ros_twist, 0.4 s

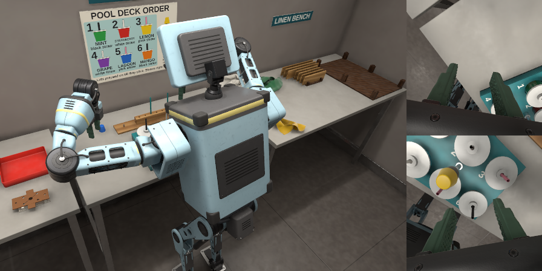R 356 -33 303, 1 1 -100, 73 -68 0, 52. L 334 410 264, 0 0 -100, 70 -72 0, 46. Base. Camera -671 648 1086, 59 -49 -64, -58 -81 9

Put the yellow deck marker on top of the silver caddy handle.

right_twist: {linear: {x: 0.020, y: -0.235, z: 0.018}, angular: {x: -0.02, y: 0.01, z: 0.00}}
right_gripper: {position: 0.070}
left_twist: {linear: {x: 0.000, y: 0.000, z: 0.000}, angular: {x: 0.00, y: 0.00, z: 0.00}}
left_gripper: {position: 0.046}
cmd_vel: {linear: {x: 0.000, y: 0.000}, angular: {z: 0.000}}
